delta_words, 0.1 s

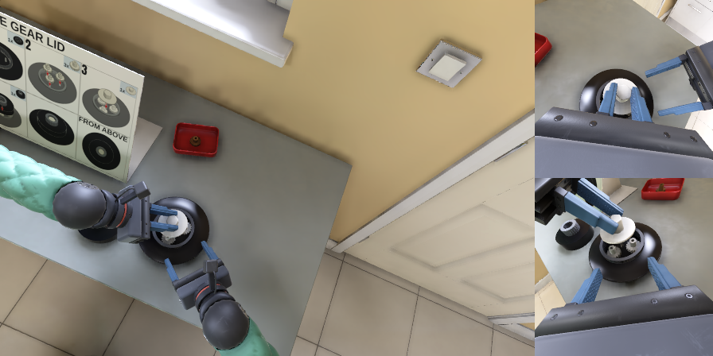R -28 854 182, -42 54 73, 87 0 50, 80. L -71 817 253, 74 66 11, 15 0 -99, 24. Camera 905, 17 89 42, 98 -18 0

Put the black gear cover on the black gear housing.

R right 0 tipaway 0 L down 1 tipaway 0 close 24
